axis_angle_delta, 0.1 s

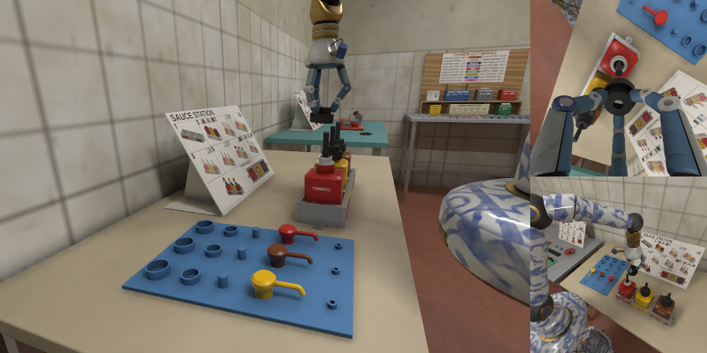R 464 -197 276, 0 -1 -100, 100 4 0, 34, tips 0 -25 146, 22 13 146, -21 13 146. Base. Camera 346 524 314, 34 -90 -29, -94 -35 -2

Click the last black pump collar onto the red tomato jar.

position: 0.0 0.0 0.0; rotation: -0.28 -0.96 -0.10 0.1; gripper: 1.9; thumb: 0.0 1.9 -0.8; index: -2.3 -1.7 -1.3; middle: 2.2 -1.4 -1.2
base: 0.0 0.0 0.0
